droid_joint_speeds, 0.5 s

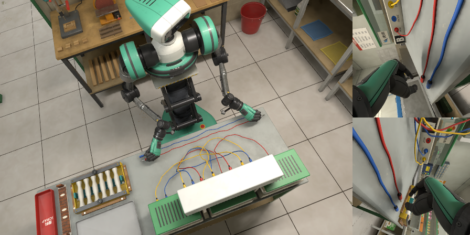R joints -7 18 -19 114 -49 -80 6, 407 -327 42, -2 -84 -54, 100 -2 1, 9, tips 15 30 125, 15 64 125, 6 44 74, -10 40 66, -22 39 59. L joints -12 20 -10 116 -44 -70 4, 406 382 43, 2 85 -53, -100 2 -2, 9, tips 15 -30 124, 15 -63 125, 7 -44 74, -10 -40 67, -22 -39 59. Torso joints 335. Base. Camera 927 -149 1370, -46 4 -88, 33 94 -12

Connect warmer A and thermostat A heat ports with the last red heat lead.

[0.00, -0.03, -0.02, -0.18, -0.07, 0.08, 0.15, 0.91, 0.000, 0.000, 0.000, 0.000, 0.000, 0.000, 0.000, 0.000, 0.000, 0.000, 0.000, 0.000, 0.000, 0.000, 0.000, 0.06, -0.06, -0.04, -0.24, -0.11, 0.07, 0.16, 0.91, 0.000, 0.000, 0.000, 0.000, 0.000, 0.000, 0.000, 0.000, 0.000, 0.000, 0.000, 0.000, 0.000, 0.000, 0.000, 0.000, 0.000, 0.000, 0.000]
